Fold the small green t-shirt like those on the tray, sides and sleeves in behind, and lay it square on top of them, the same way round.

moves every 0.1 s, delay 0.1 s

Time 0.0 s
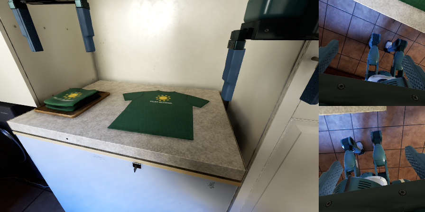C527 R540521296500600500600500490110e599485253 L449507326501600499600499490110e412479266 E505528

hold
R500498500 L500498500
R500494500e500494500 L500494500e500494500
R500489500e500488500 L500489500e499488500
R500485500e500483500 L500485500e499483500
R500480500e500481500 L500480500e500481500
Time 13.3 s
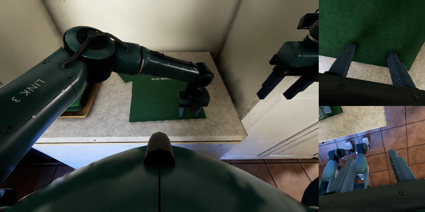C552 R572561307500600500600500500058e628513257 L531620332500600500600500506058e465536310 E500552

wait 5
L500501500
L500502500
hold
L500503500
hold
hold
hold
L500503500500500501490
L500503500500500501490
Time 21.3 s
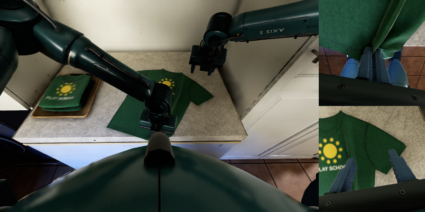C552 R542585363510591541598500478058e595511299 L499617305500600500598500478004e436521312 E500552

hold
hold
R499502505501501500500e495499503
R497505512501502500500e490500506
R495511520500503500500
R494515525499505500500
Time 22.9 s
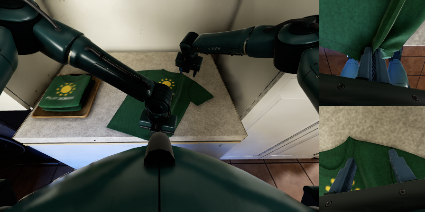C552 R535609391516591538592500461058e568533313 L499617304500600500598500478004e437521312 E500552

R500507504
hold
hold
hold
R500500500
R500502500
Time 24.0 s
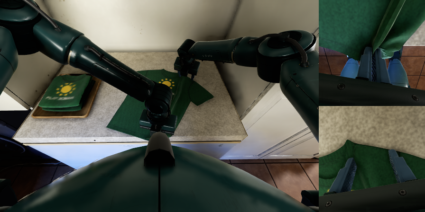C552 R535616393517591539591500460058e564538313 L499617304500600500598500478004e436521312 E500552

R500505500
R500506500
R500506500
R500500500
hold
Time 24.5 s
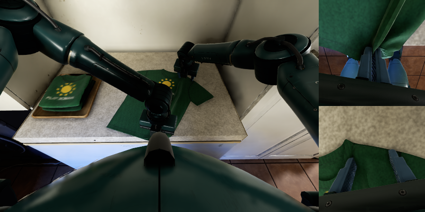C552 R535618394517590539591500460058e564540314 L499617305500600500598500478004e437521312 E500552

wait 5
R500501500
R500502500
R500503500
hold
R500503500
R500504500
hold
hold
R500504500499500500490
R500504500499500500490
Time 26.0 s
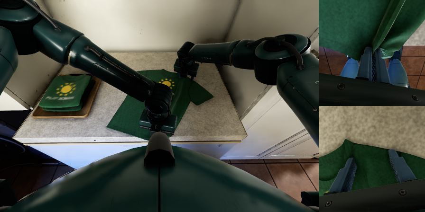C552 R535618394517590539591500460058e563540314 L499617305500600500598500478004e437521312 E500552

R501504500500500500490
R501504499500500500490
R501504499499500499490
R501503500499500499490
hold
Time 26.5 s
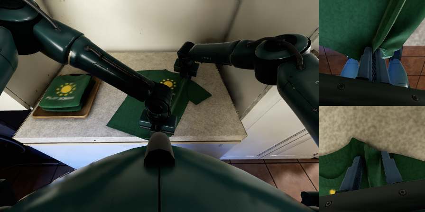C552 R535618394517591539591500460033e563540314 L499617305500600500598500478004e437521312 E500552

R501504500500500500500
hold
hold
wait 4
R501504499499500500490
R501503499499500500490
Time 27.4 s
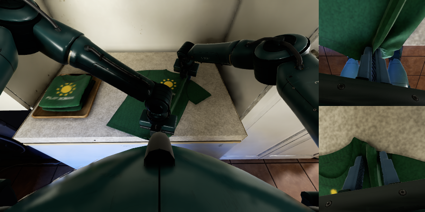C552 R535618394517590539592500460028e563540314 L499617305500600500598500478004e437521312 E500552

R501504500500500500490
R501504500500500500491
R501504500499500500492
hold
R501504499500500499495
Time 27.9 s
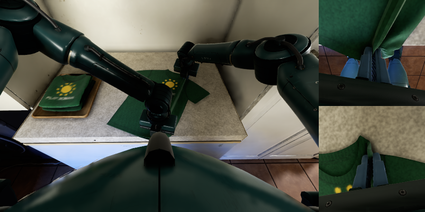C552 R535618394516591539592501460006e563540314 L499617305500600500598500478004e437521312 E500552

hold
hold
hold
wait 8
R501503500499500500500 L500500500500501500500
R500502500
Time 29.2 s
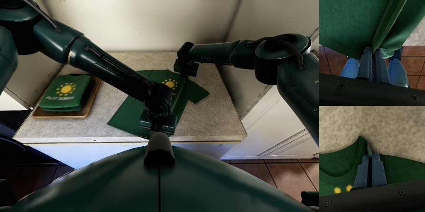C552 R535618394517590539592500460004e564540314 L499617305500600500598500478004e437521312 E500552

R500500499 L500498500500502500500
R500497499 L500497500500504500500
R500493500499499500500 L500496500500506500500
R499489499 L499494500500507500500
R500485499500499500500 L499492500500508500500
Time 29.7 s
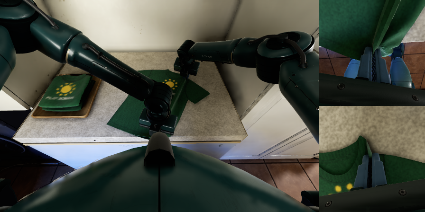C552 R535616393517591538592500461004e564539313 L499615304500600500596500471004e436520312 E500552

R500483498 L498489499499508500500
R500480497500501500500 L496484499499507500500
R500476497500503500500 L494480499500505500500
R500474496499504500500 L492476499500504501500
R501473495499504500500 L490473499500504501500
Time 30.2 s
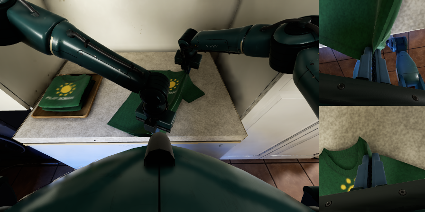C552 R535605392517591538591500459004e567532313 L497607304500600500591500460004e432516310 E500552

R501473494500504500500 L489472499500504500500e483481491
R502473493500504500500 L487472499499504500500e482483490
R503474492501506501500 L486473500500506501500e482484489
R504476491501508502500 L485476501501508502500
R506477488501509502500 L483477501501509503500
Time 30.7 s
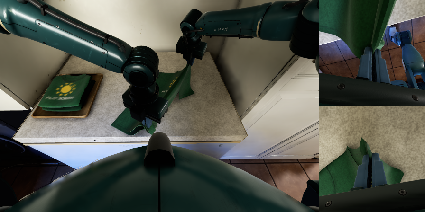C552 R536590388520591537587501450004e571522311 L490591304499600501587501451004e423506305 E500552

R507477486502510502500 L482477503501509503500
R508477485502510503500 L481478504502510503500
R509478484502510503500 L480479504502510503500
R509479482502510503500 L481479504502510503500
R508480481502510502500 L481480504502510504500
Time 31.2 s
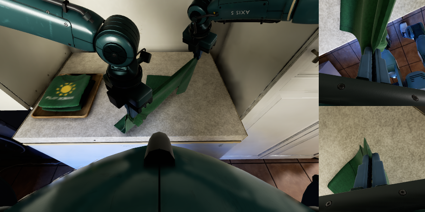C552 R540578379522591537576508436004e579513307 L479579306495600505576507436004e412500299 E500552

R507481482502510502500e512483489 L483481505502510504500
R506482482502510502500e510483489 L484482505503510503500
R505482481503510502500 L484482505503510503500
R505482480503511502500 L484482506503510503500
R505483479503510503500 L485483506503510503500e487494487
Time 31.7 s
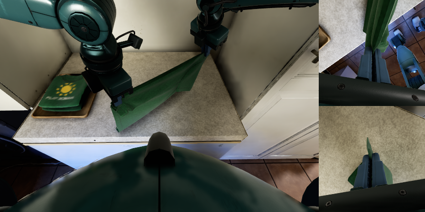C552 R544567369525590537562515423004e586504301 L470569309491599512562515423004e403497292 E500552

R505484479503510503500 L486484506503510502500
R505484478504510502500 L487484506504510503500
R505484478504511502500 L487484506504510503500
R505483478503511502500 L488484506503510503500
R504484478503510502500 L489485507503510503500
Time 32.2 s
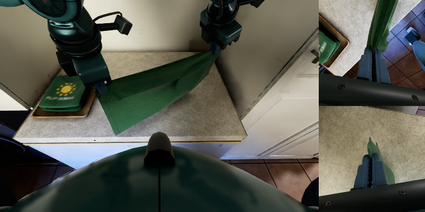C552 R547558357528588538545523414004e593498294 L462560312489597521546523414004e396496285 E500552

R504484478503510502500 L490485507504510502500
R503484478503510501500 L491484507504510501500
R502484477503510501500 L491484507504509501500
R501485476504510501500e502487487 L492485508504509501500
R501485476504509500500 L493485507504510502500
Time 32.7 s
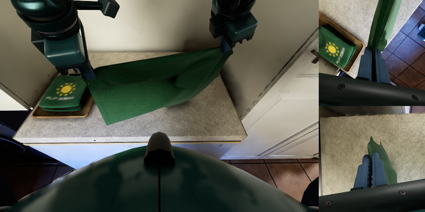C552 R548549344532587538528530409004e596493288 L457551316491595529529531409004e390497279 E500552

R500485476503509500500 L493484506503510502500e492499490
R500485476503510501500 L494485506503509501500e493499490
R500485476503510501500 L495486505504509501500
R500486478503509501500 L496487503504509501500
R500487479503507500500 L497488501503507501500
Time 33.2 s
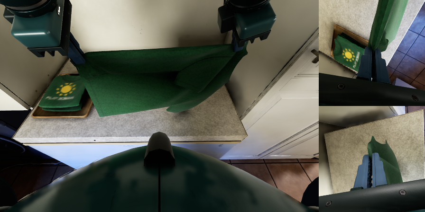C552 R548541331538584538511537408004e597486281 L454543319495593537511538408004e386497274 E500552

R499490482502506500500 L498489501502506500500
R499491485502505500500 L499491501502505500500
R500493488502504500500 L499493501502504500500
R500495490501504500500 L499494500502503500500
R500496493 L500496500501502500500
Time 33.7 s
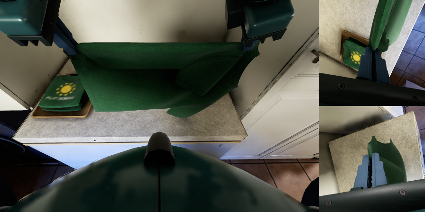C552 R548536322541583538502541409004e597483277 L452538320499591542502542409004e384498272 E500552

R499498496501501500500
R500499499501501500500 L500500501500501500500
R500500500
hold
hold
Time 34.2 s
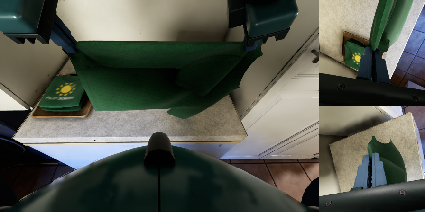C552 R548535320542583538500542409004e596482276 L452537320500591542501542409004e383499271 E500552

hold
hold
hold
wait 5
R500501502 L500501502
R500502505501500500500 L500502504
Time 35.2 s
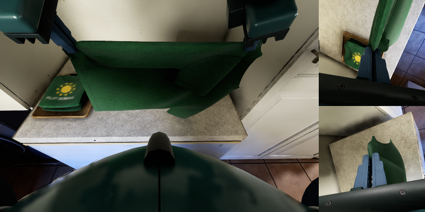C552 R548535321542583538500542409004e596482276 L452537320500591542501542409004e383499271 E500552

R500505509e498499502 L500505509502500500500
R500508512502500500500 L500507513
R500509514503500500500 L500508514502501501500
R500509515 L500509515503501501500
R500508515502501500500 L500509515503500500500
